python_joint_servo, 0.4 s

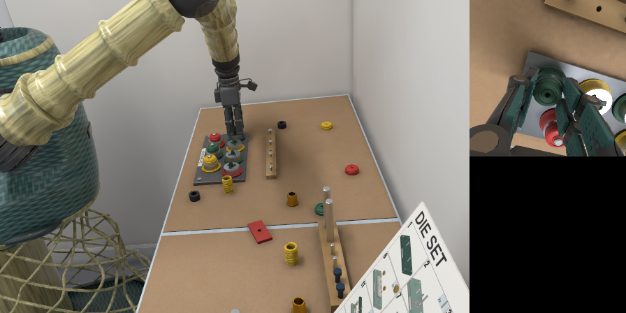R joints 121 10 54 109 -65 -55 95, 619 104 54, -1 0 -100, -24 -97 0, 34. Torso joints 533. Base. Camera 447 -1187 676, 10 87 -49, 97 -19 -13
arm.servo_j([2.119, 0.181, 0.934, 1.908, -1.132, -0.957, 1.650])
arm.gripper.move(0.034)
torso.move(0.533)
base.move(0.000, 0.000, 0.000)

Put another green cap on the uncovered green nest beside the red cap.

arm.servo_j([2.118, 0.181, 0.933, 1.907, -1.133, -0.955, 1.649])
arm.gripper.move(0.048)
